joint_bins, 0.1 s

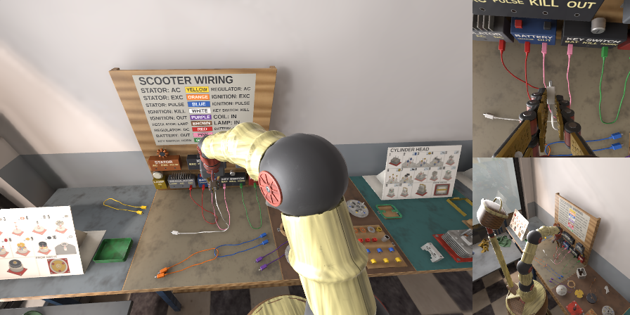R joints -13 5 25 94 -5 44 22, 616 116 220, 21 -2 -98, -11 -99 0, 11. Torso joints 212. Base. Camera 58 170 863, 73 -21 -65, -27 -96 0

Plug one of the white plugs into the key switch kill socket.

134 131 131 129 128 121 126 1 128 128 128 128
